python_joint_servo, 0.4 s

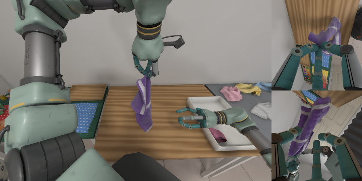R joints 63 18 -67 63 -70 97 -28, 476 57 1005, -51 84 -20, -86 -52 0, 31, tips 0 -47 146, 10 6 147, -10 6 147. L joints 144 44 -105 121 -107 118 -82, 398 234 1252, 32 17 -93, -35 -89 -29, 4, tips 0 20 146, 4 -1 145, -5 3 147. Torso joints 397. Base. Head 37 39. Camera 94 53 1442, 62 47 -63, 61 -80 0
right.servo_j([1.100, 0.309, -1.172, 1.106, -1.230, 1.696, -0.485])
right.gripper.move(0.031)
right.move_thumb(0.000, -0.047, 0.146)
right.move_index(0.010, 0.006, 0.147)
right.move_middle(-0.010, 0.006, 0.147)
left.servo_j([2.506, 0.766, -1.831, 2.114, -1.863, 2.058, -1.426])
left.gripper.move(0.004)
left.move_thumb(0.000, 0.020, 0.146)
left.move_index(0.004, -0.001, 0.145)
left.move_middle(-0.005, 0.003, 0.147)
torso.move(0.397)
base.move(0.000, 0.000, 0.000)
head.move(0.650, 0.682)

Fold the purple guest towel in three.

right.servo_j([1.190, 0.439, -1.210, 1.223, -1.303, 1.704, -0.411])
left.servo_j([2.404, 0.688, -1.822, 2.099, -1.847, 1.971, -1.539])
left.gripper.move(0.014)
left.move_thumb(0.000, 0.005, 0.139)
left.move_index(-0.015, 0.009, 0.130)
left.move_middle(0.020, 0.011, 0.129)
head.move(0.649, 0.682)
